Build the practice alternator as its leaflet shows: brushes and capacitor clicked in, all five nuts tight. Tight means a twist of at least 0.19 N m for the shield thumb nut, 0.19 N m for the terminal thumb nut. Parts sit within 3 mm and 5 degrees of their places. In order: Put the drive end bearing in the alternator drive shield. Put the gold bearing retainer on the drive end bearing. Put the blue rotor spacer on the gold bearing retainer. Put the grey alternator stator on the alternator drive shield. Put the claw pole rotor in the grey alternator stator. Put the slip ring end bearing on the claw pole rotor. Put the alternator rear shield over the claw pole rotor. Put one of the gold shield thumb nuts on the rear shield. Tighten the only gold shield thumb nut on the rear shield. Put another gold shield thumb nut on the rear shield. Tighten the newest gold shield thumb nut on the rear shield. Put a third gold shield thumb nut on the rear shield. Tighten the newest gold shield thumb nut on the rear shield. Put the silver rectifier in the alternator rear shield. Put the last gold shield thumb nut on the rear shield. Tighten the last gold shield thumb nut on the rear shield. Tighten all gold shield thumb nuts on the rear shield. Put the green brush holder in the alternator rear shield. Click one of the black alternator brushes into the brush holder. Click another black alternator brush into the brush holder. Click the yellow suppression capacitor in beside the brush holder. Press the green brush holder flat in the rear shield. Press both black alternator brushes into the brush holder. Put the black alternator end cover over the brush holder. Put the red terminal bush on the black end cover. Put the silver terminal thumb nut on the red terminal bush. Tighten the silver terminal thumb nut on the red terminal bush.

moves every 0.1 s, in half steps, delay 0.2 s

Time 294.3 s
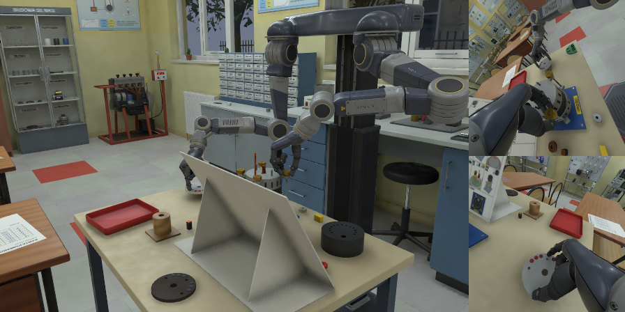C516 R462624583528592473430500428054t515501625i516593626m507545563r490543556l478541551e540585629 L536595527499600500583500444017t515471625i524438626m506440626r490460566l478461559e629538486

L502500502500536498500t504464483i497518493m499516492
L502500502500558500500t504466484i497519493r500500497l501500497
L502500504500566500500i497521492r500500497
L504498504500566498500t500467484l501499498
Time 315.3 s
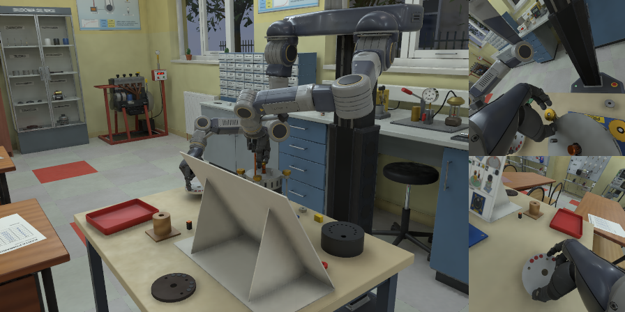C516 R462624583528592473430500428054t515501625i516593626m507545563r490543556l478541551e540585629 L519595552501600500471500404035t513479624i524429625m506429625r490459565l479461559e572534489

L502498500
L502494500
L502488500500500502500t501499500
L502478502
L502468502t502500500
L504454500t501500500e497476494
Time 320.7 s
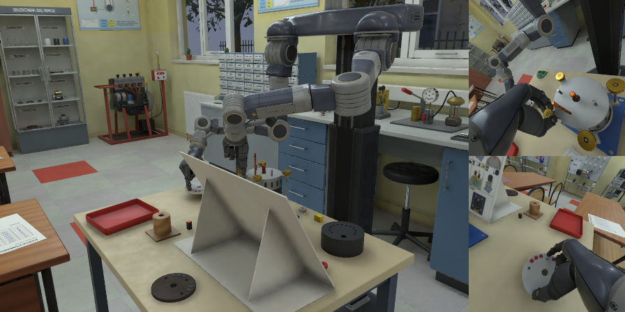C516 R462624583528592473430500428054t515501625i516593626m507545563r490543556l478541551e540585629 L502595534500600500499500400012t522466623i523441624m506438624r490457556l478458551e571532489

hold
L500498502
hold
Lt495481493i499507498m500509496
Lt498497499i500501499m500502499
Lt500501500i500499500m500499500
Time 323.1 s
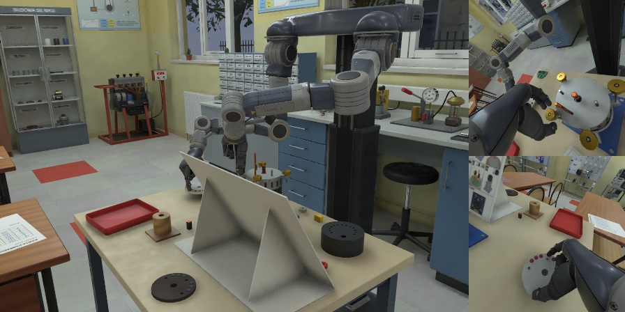C516 R462624583528592473430500428054t515501625i516593626m507545563r490543556l478541551e540585629 L501593534500600500499500400034t515478625i523429625m507428625r490460566l478461560e570531489

L504440498500494500500e505466488
L506432499500482500500
L506436495500466500500i500501500m500501500
L509456491500448500500
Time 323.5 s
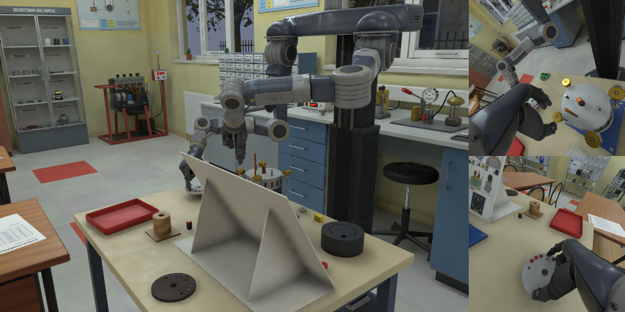C516 R462624583528592473430500428054t515501625i516593626m507545563r490543556l478541551e540585629 L501583534500600499501499400034t515478625i523429625m507428625r490460566l478461560e571526487

L513478487500436500500e563486473
L513492487500432502500e564482475
L513496487500430502500e562478479
L513498487502430500500e558470483
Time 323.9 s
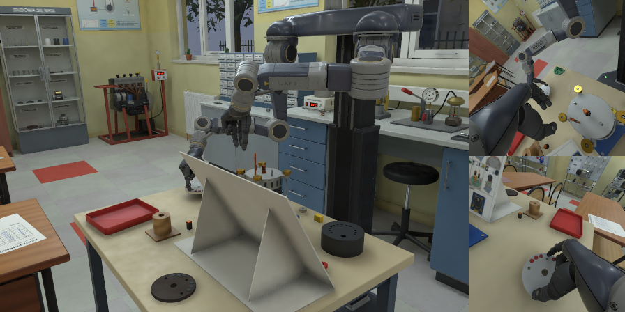C516 R462624583528592473430500428054t515501625i516593626m507545563r490543556l478541551e540585629 L503574532501600499536499407034t515478625i523429625m507429625r490460566l478461560e581522482

L511498487502430500500
L511498489500430502500
L511498489500430502500
L513498489500430500500
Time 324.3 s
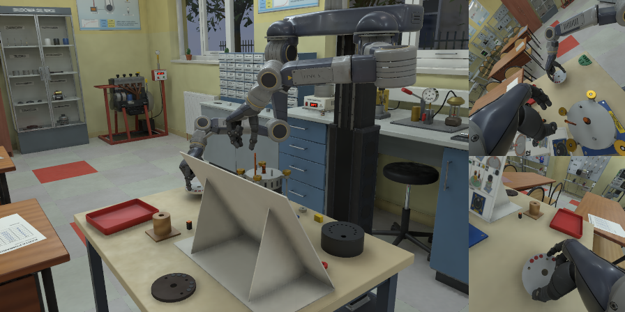C516 R462624583528592473430500428054t515501625i516593626m507545563r490543556l478541551e540585629 L505573528501600499578499437033t515478625i523430625m507429625r490460566l478461560e593515478

L513500489500432500500
L511498489500430500500
L511498487500428500500e482504500
L509496487500428502500e470510503
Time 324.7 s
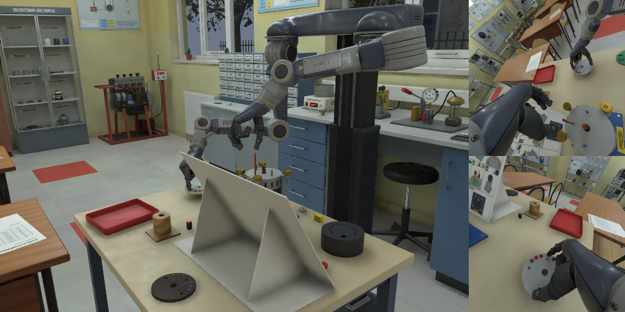C516 R462624583528592473430500428054t515501625i516593626m507545563r490543556l478541551e540585629 L508573525501600499600499490033t515478625i523430625m507429625r490460566l478461560e596506478

L509498487500428502500e461514505
L511498489500428500500e449514510
L511498489500428500500e443512513
L511498487498428500500e440514515
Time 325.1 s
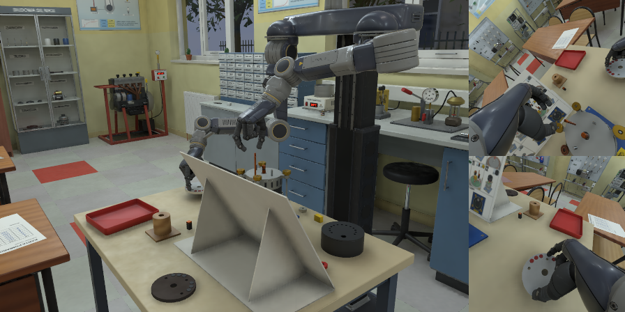C516 R462624583528592473430500428054t515501625i516593626m507545563r490543556l478541551e540586629 L510573522500600500590500543033t515478625i523430625m507429625r490460566l478461560e588509479

L513502487498430498500e440516519
L511512489500432498500e442522523
L511528489500440500500e454530520
L511552493500456498500e469540515
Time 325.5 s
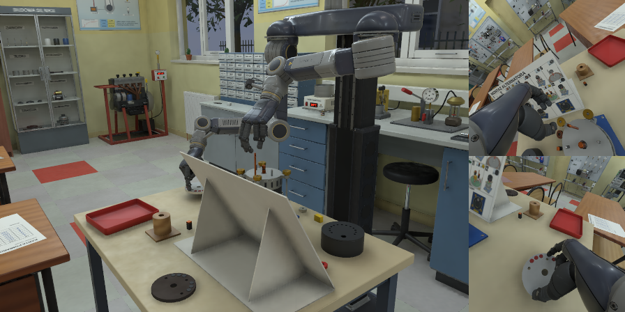C516 R462624583528592473430500428054t515501625i516593626m507545563r490543556l478541551e540585629 L512573519499600499557501582033t515478625i523430625m507429625r490460566l478461560e576512483

L506566495498472498500e477542514
L504560498498486500500e487532509
L504544500
L504522500
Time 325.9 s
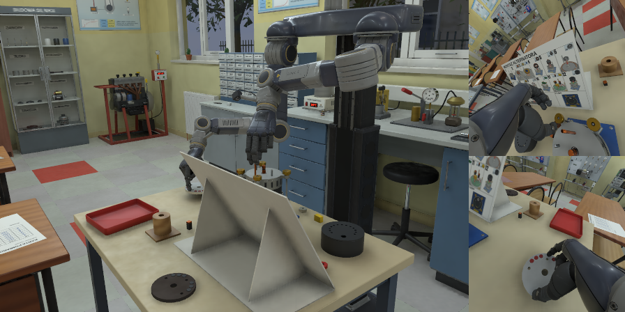C516 R462624583528592473430500428054t515501625i516593626m507545563r490543556l478541551e540585629 L513585517500600499530501595033t515478625i523430625m507429625r490460566l478461560e571520486

hold
hold
L502512502502500500500
L502524500
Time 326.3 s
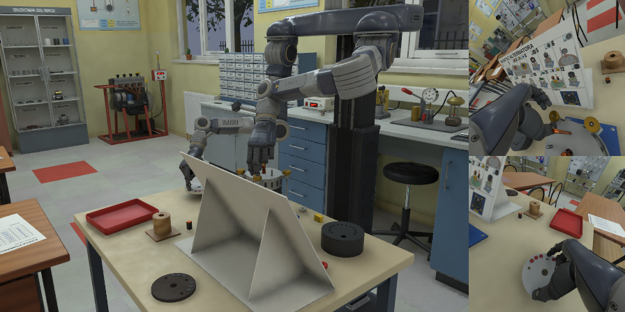C516 R462624583528592473430500428054t515501625i516593626m507545563r490543556l478541551e540585629 L513589517500600499530501595033t515478625i523430625m507429625r490460566l478461560e571522486

L502526500502500500500
L504520502
L502512502e512538503
Le526568506
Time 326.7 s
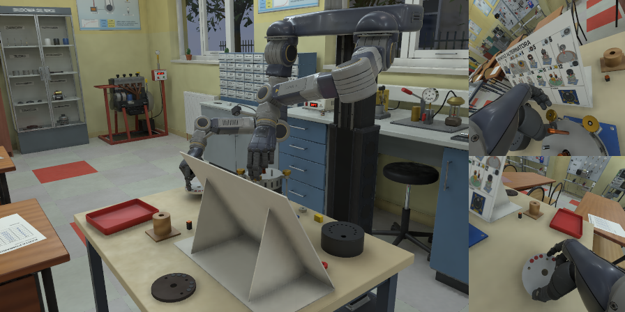C516 R462624583528592473430500428054t515501625i516593626m507545563r490543556l478541551e540585629 L513594517500600501530499595033t515478625i523430625m507429625r490460566l478461560e572525486

Le531580513
Le530580519
Le528576525
Le525574530
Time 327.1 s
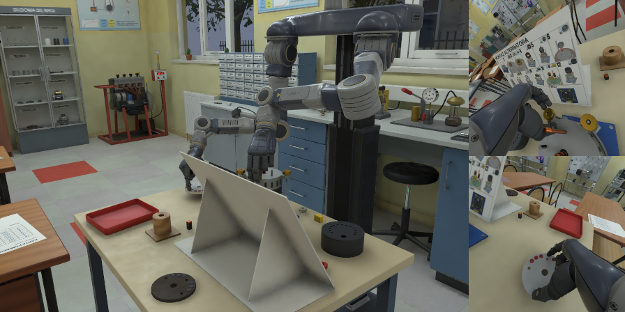C516 R462624583528592473430500428054t515501625i516593626m507545563r490543556l478541551e540585629 L513595517500600501530499595033t515478625i523430625m507429625r490460566l478461560e578541489

Lt500499500e523570536
Le521568540
Le520564544
Le518560548
